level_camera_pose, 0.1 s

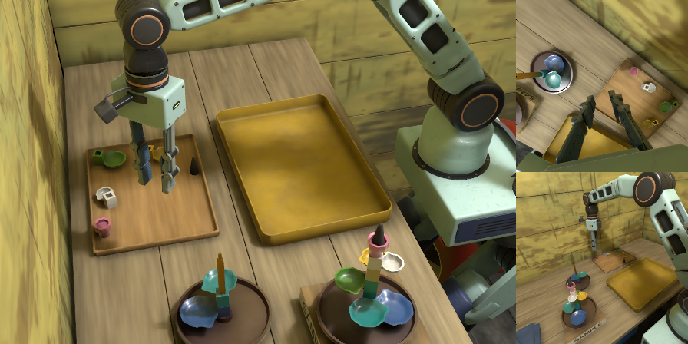R -170 766 854, -2 100 -5, -90 0 44, 33. Base. Camera 1746, 0 66 75, 100 0 0
R458691463498600495410500544033 B500500500

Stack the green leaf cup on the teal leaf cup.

R450694474495600494423500563033
